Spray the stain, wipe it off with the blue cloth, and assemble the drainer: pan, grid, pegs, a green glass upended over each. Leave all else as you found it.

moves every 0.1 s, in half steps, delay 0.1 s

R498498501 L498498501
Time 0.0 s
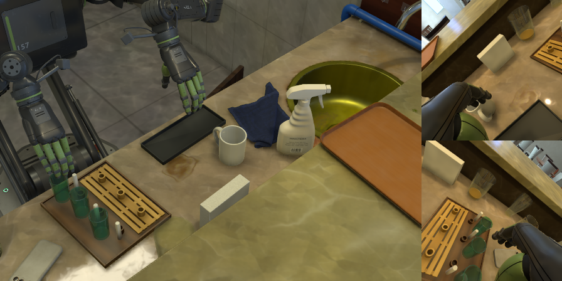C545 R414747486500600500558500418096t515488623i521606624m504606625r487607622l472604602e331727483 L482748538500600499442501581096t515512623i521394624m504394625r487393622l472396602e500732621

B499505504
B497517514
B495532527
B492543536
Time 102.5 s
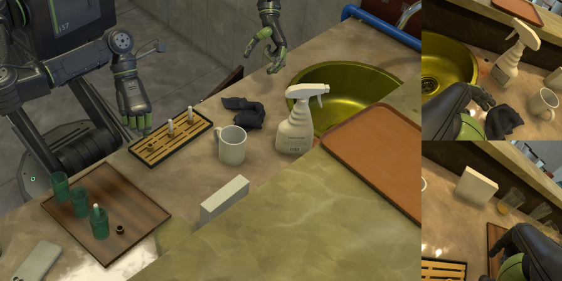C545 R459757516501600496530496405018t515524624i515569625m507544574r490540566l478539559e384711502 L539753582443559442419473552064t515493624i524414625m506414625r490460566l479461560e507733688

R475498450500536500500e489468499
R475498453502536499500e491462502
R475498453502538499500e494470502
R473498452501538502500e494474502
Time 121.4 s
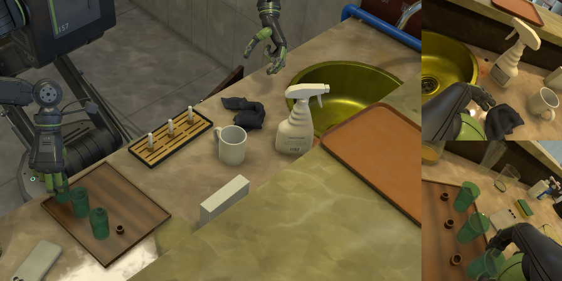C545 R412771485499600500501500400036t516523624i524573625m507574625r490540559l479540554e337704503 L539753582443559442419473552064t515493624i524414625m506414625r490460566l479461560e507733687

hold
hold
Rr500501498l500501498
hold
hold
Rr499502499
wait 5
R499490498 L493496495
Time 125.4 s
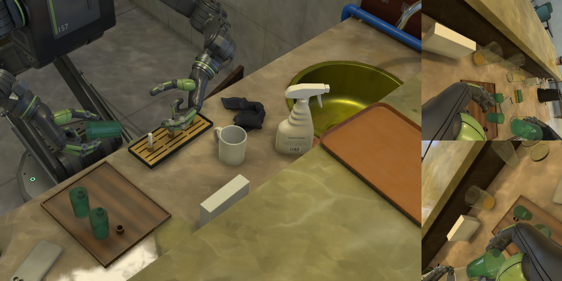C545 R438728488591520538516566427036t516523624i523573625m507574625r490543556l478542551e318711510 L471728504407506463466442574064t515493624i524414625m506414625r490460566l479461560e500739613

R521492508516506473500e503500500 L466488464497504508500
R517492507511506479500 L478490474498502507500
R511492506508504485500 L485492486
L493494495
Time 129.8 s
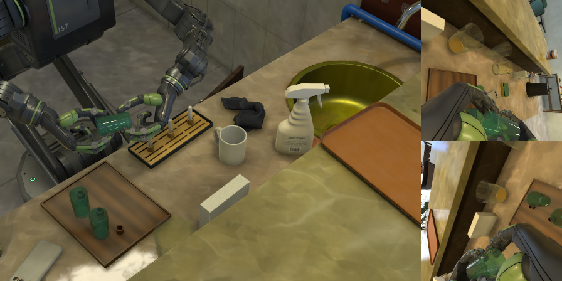C545 R442727489594500535525569433036t516523624i523573625m507574625r490543556l478542551e318712510 L454727493406501465471442576033t515478624i524431625m506430625r490460559l479460554e492739602

Lt501486497i499508498l500499498
Lr500499498
Ll500499499
hold
Lr499499499l500499499
Rt500516496i500492499m499492498
Rt500507499i500497500m500496500
Rt500499500i500501500m500501500 Lr500498499
Rt500497500i499503500m501503500
Rt500496500i500505500m500505500
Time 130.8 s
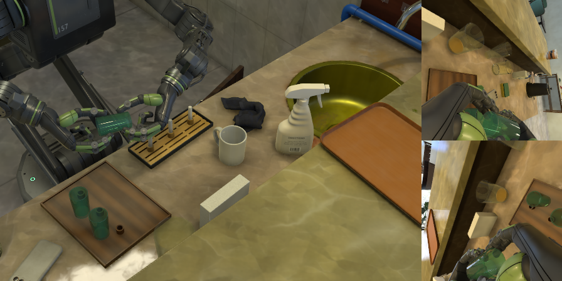C545 R442727489594500535525569433039t516521624i524574625m506575625r490543556l478542551e318712510 L454727493406501465471442576033t515478624i524431625m506430625r490457556l478458551e492739602

Rt500484500i500514500m500514500r500499504l500499503
Rt500483500i500513500m500513500
R501498504t499487500r500498507l501498506
Rt499495500m500503500
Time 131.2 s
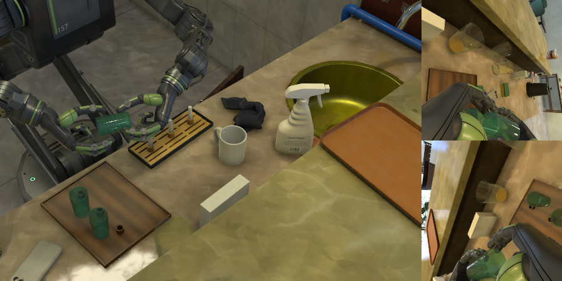C545 R442726489594500535525569433067t516506625i523587626m507588625r490542559l478541554e318712510 L454727493406501465471442576033t515478624i524431625m506430625r490457556l478458551e492739602

Rr500501503l500500503
Rr500500502l500500502
Ri501501500r500500502
Rr500499503
Rr500500501l501500501
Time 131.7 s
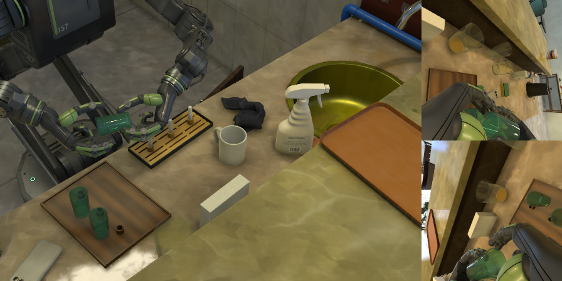C545 R443727489594500535525569433071t515504625i524590625m507590625r490541565l478539559e318712510 L454727493406501465471442576033t515478624i524431625m506430625r490457556l478458551e492739602

Rr500499501 Lt500485497m501507498
R493498501 L504496505
R483498496 L508496506
R470498490 L518498511
R457498484497500503500 L524498519499502496500
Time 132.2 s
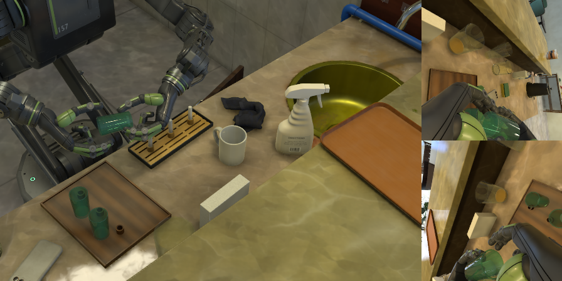C545 R440727488594500535525569433071t515504625i524590625m507590625r490540566l479539559e315713512 L455727494406501465471442576033t514478624i524431625m507430625r490457556l478458551e493739603

R458500486494496508500 L528500526499504487500e520486517
R467504487489494515500 L528502534501508477500
R481508487484492522500 L528504542501510470500
R492512491480492528500 L525506544501512467500
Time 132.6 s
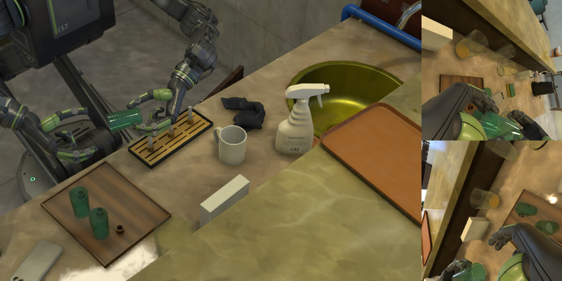C545 R432728484592510537522567429071t515504625i524590625m507590625r490540566l479539559e312714514 L461728500406513469467445577033t514478624i524431625m507430625r490457556l478458551e498736608

R496512493478492530500 L524506545501512465500
R496512493480490528500 L522506547501512465500
R496512493478490527500 L522506547501512465500
R496512493477490528500 L525506547501512465500
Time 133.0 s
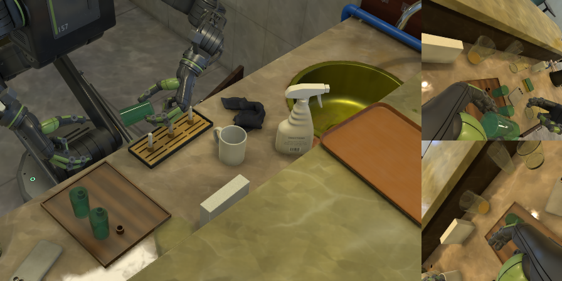C545 R430733482584535540513559421071t515504625i524590625m507590625r490540566l479539559e316711511 L467731510410537477460454580033t514478624i524431625m507430625r490457556l478458551e503731613

R498512491478490530500 L522506547501512465500t502485497
R499514493478490530500 L522508547501512465500
R498514494478490530500 L522506547501512465500
R498514494478492530500e529478488 L522506547501512465500
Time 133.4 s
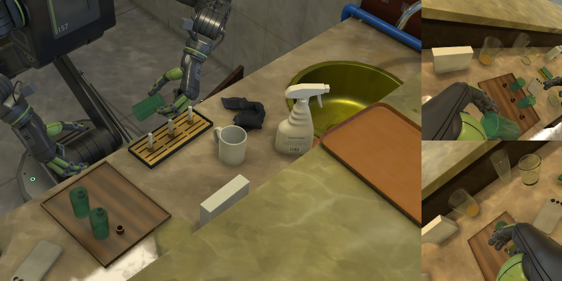C545 R429737480571559538508548412071t515504625i524590625m507590625r490540566l479539559e322708508 L472734520422560484456465583033t515478624i524431625m507430625r490457556l478458551e507727620

R498514494480492528500e526474490 L521506545501512465500
R498512494480490528500e526480490 L521508545502512466500
R498514494478490530500 L520510547502512466500
R499516496477490528500 L521508548501514465500
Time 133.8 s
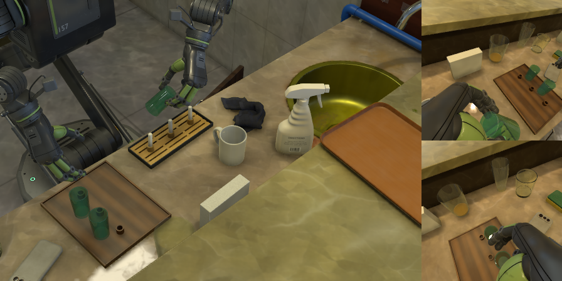C545 R428741478553579532505535406071t515504625i524590625m507590625r490540566l479539559e328704506 L478737529440579491456476587033t515478624i524431625m507430625r490457556l478458551e510723626

R499514496478490527500 L521508548501512465500e513480533
R499514496480490528500 L520508547501512465500e512476532
R499516496478492530500 L520508547501512465500e511486533
R499516496478492530500 L520510547501512465500e509492532
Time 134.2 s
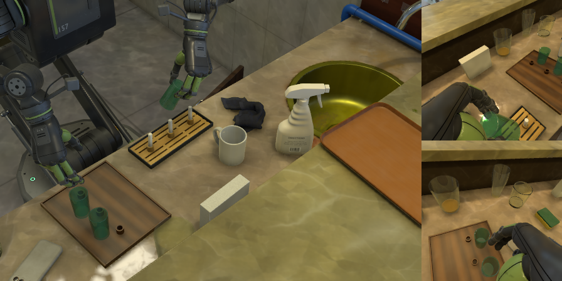C545 R427746476532592521506520402071t515504625i524590625m507590625r490540566l479539559e335700504 L483740540463593496459487590033t515478624i524431625m507430625r490457556l478458551e513720634

R500516497478490530500 L520510547502512466500t503482496m499509497e509488535
R499518496480490528500 L520510547502512466500
R499520496481490524500 L517516541502510469500
R500528497483492520500 L512526535502508475500m500508498
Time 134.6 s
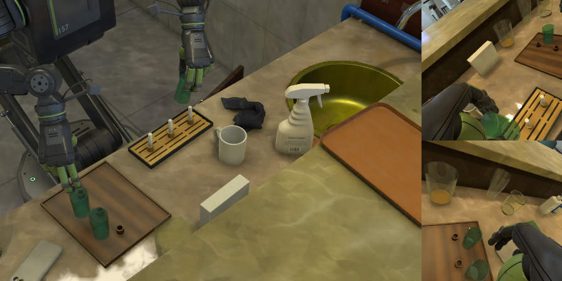C545 R426750474510599507510506401071t515504625i524590625m507590625r490540566l479539559e342698503 L489743549488599499465496594033t516478624i524431625m506430625r490457556l478458551e515718641

R500538500489496515500e524496495 L508530525501506483500
R498544501494498508500 L506526513501504492500
R498536501 L502516506
R498526501 Lt500483496
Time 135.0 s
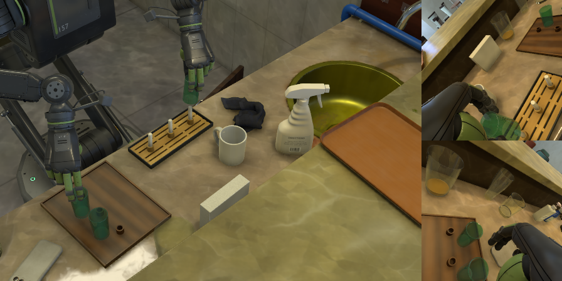C545 R425759473500600500513500401071t515504625i524590625m507590625r490540566l479539559e345699501 L491749554499600501468499595033t516478624i524431625m506430625r490457556l478458551e515720645

R500512503
hold
hold
Lt501482496i499509498
